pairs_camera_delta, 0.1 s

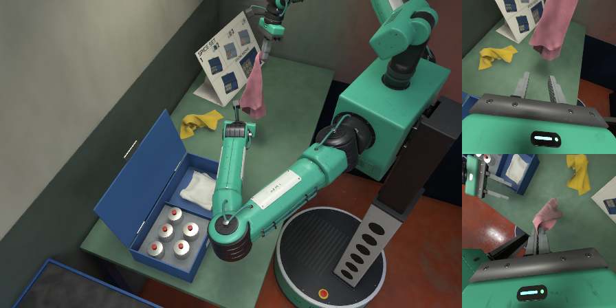R 124 -365 1359, -18 81 56, -37 -58 72, 2. L 44 -112 1367, 13 -25 96, 99 12 -11, 38. Base. Camera 2135, -1 -62 -78

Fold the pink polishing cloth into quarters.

R: position x=+0 y=+2 z=+2 rotation rx=+0.2 ry=+7.8 rz=+4.6 grip=-2 | L: position x=+4 y=-4 z=+7 rotation rx=+0.7 ry=-1.3 rz=-1.5 | base forward=+0 left=+0 turn_left=+0.0
